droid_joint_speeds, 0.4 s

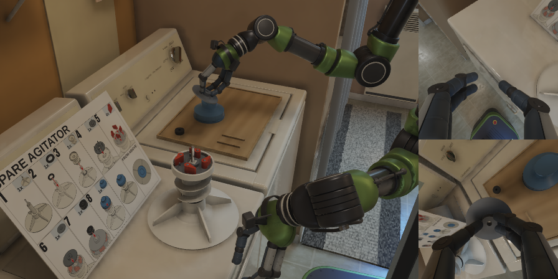R joints -12 8 106 32 -57 129, 627 -45 205, 45 13 -88, -51 -77 -38, 18, tips 0 -18 144, 12 17 146, -12 18 146. L joints 57 -5 113 47 -93 69, 400 520 137, 39 31 -87, 62 -79 0, 36, tips 0 27 146, 12 -26 147, -12 -26 147. Torso joints 812. Base. Camera 341 1038 776, 21 -80 -56, -97 -26 1

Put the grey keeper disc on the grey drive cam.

[-0.42, 0.25, -0.10, -0.16, -0.19, 0.17, 0.98, 0.000, 0.000, 0.000, 0.000, 0.000, 0.000, 0.000, 0.000, 0.000, 0.00, 0.00, 0.00, 0.00, 0.00, 0.00, 0.71, 0.000, 0.000, 0.000, 0.000, 0.000, 0.000, 0.000, 0.000, 0.000, 0.000, 0.000, 0.000, 0.000]
